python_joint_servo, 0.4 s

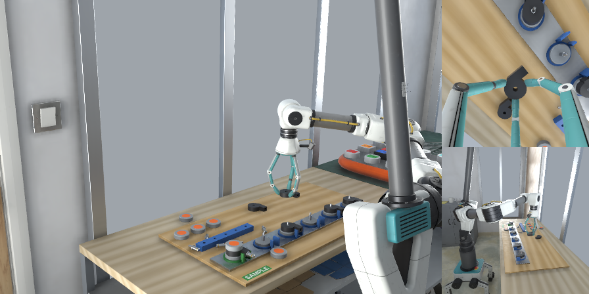R joints 119 46 -92 101 103 -97 -59, 645 -229 94, 1 0 -100, -42 91 -1, 37, tips 0 -25 199, 22 13 199, -21 13 199. Torso joints 195. Base. Camera -555 967 742, 77 -58 -28, -60 -80 1
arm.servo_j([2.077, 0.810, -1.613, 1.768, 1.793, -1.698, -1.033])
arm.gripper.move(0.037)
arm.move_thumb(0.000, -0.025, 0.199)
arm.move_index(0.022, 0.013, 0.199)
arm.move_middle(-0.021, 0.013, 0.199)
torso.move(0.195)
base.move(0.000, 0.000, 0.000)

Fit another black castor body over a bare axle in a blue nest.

arm.servo_j([2.127, 0.980, -1.586, 2.138, 1.877, -1.697, -0.811])
arm.gripper.move(0.022)
arm.move_thumb(0.000, -0.014, 0.195)
arm.move_index(0.008, 0.004, 0.194)
arm.move_middle(-0.006, 0.003, 0.194)
torso.move(0.194)
